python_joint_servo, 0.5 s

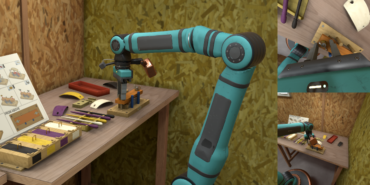R joints 32 -20 120 0 80 119, 390 -205 81, 0 1 -100, 48 -87 -1, 38. Camera 78 1524 590, 13 -95 -27, -99 -14 3
arm.servo_j([0.562, -0.349, 2.091, 0.006, 1.402, 2.073])
arm.gripper.move(0.038)

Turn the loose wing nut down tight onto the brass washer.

arm.servo_j([0.577, -0.349, 2.043, 0.006, 1.450, 1.991])
